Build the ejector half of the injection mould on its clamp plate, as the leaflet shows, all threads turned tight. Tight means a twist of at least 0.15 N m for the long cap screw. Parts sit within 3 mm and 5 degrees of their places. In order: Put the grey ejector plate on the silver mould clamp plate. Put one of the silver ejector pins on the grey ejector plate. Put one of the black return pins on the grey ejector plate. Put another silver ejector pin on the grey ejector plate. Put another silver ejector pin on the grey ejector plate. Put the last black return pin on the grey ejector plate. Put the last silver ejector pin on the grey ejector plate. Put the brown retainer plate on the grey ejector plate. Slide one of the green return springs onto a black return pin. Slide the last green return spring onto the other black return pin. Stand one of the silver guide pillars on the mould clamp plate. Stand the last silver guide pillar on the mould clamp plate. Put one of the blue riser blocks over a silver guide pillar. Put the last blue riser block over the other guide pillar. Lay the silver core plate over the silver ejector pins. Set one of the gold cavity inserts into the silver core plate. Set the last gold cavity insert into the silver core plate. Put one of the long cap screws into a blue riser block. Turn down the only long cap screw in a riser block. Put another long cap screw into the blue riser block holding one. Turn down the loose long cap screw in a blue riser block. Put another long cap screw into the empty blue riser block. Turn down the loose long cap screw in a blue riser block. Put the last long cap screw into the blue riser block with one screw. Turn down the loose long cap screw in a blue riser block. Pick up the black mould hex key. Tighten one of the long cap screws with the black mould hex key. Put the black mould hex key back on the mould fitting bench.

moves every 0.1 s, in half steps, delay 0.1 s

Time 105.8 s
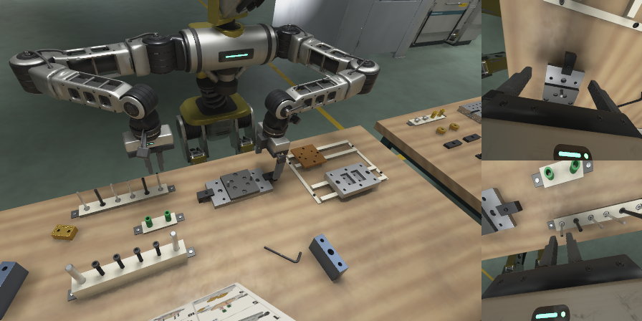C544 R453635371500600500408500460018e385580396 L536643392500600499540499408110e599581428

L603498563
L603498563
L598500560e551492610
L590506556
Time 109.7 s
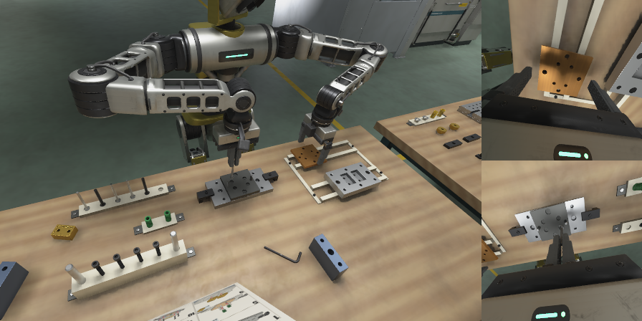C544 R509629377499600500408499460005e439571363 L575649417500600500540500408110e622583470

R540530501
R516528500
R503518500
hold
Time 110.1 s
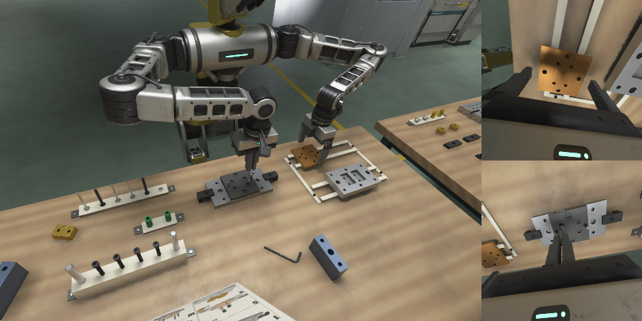C544 R519635377499600500408499460005e449574362 L575649416500600500540500408110e622583470

hold
hold
hold
R500504500
R500508500
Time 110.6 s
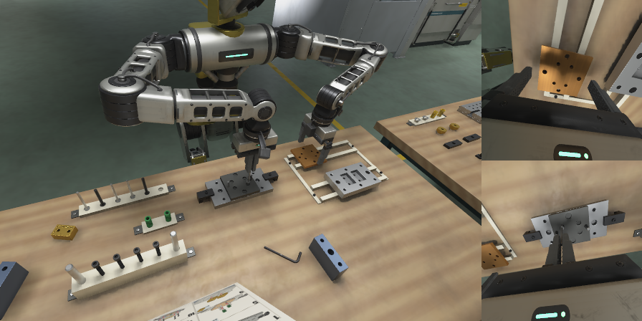C544 R519636377500600500408500460005e449574362 L575649417500600500540500408110e622583470

R500512500
R499512498
R499510498
R500508500
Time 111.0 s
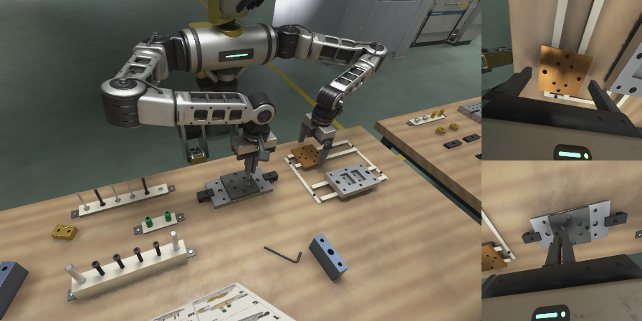C544 R519638377500600500408500460005e449575362 L575649417500600500540500408110e622583470

R500504500
hold
hold
R500500500500500500510
R500500500500500500509
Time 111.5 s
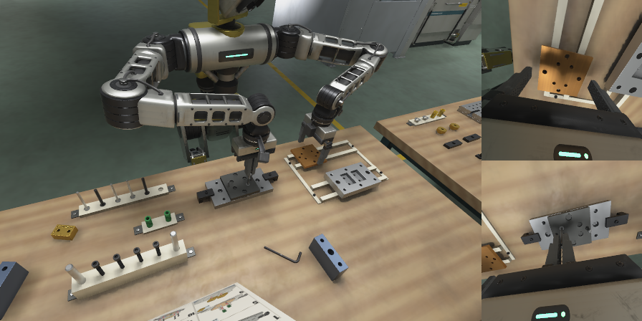C544 R519639377500600500408500460005e449576362 L575649417500600500540500408110e622583470

hold
hold
R500492500
R500478500
R496462498
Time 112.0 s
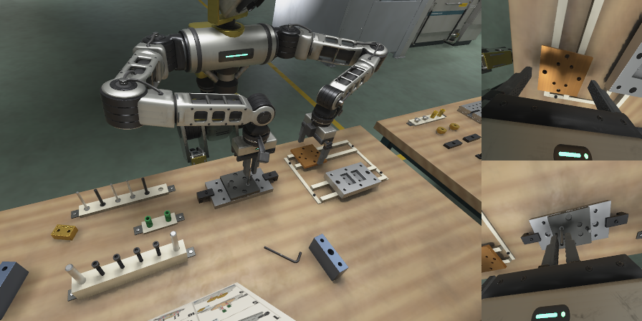C544 R519638377500600500408500460014e449575362 L575649417500600500540500408110e622583470

R487450497
R468450495500500500507
R442462493
R420478488
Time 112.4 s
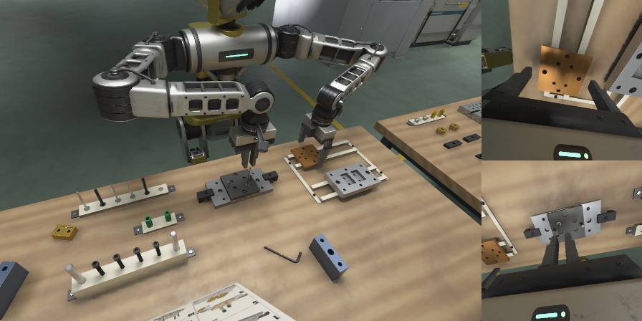C544 R514628377500600500408500460021e441570363 L575649417500600500540500408110e622583470

R401492486e396498518
R391500486e383504528
R386502484500500500500e382512539
R386504484e381516551
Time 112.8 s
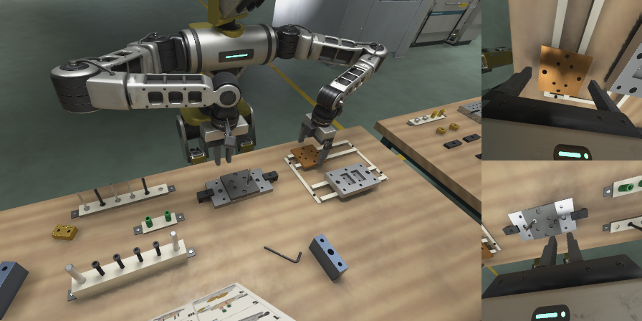C544 R493626374500600500408500460021e418571369 L575649417500600500540500408110e622583470

R385506483e386518562
R385506483e396520572
R386504484e399522582
R389506485
